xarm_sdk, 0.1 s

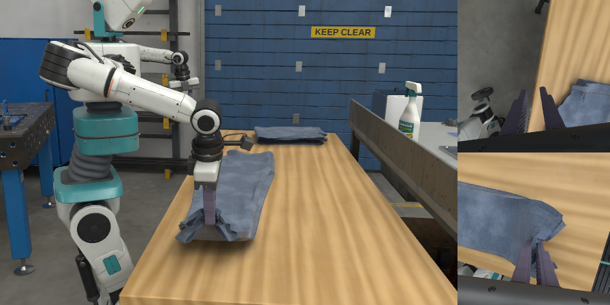R 204 -570 112, 11 22 -97, -44 -86 -24, 9. L 445 362 182, 14 -2 -99, 98 -15 14, 25. Base. Camera -117 -1440 517, 37 89 -26, 92 -38 1
right.set_servo_cartesian([204.3, -569.6, 112.5, -165.9, 0.1, -27.2])
right.set_gripper_position(62)
left.set_servo_cartesian([444.9, 362.4, 182.0, 171.9, 0.1, 81.2])
left.set_gripper_position(166)
base.move(0.0, 0.0, 0.0)

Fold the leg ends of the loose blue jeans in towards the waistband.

right.set_servo_cartesian([205.6, -566.8, 117.5, -166.0, 0.2, -27.2])
right.set_gripper_position(47)
left.set_servo_cartesian([444.8, 362.4, 182.0, 171.9, 0.1, 81.3])
base.move(0.1, 0.0, 0.0)
